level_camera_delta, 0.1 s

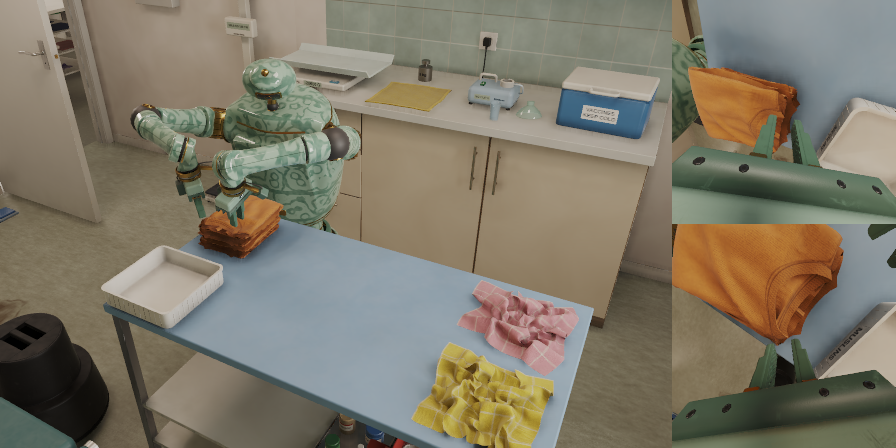R -414 870 1500, 9 99 10, 34 6 -94, 22. L -294 853 1423, -6 95 31, -49 24 -84, 22. Base. Camera 1001, -1 52 85, 100 2 0

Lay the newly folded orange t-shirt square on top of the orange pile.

R502504502496485502500 L500500500 B500500500
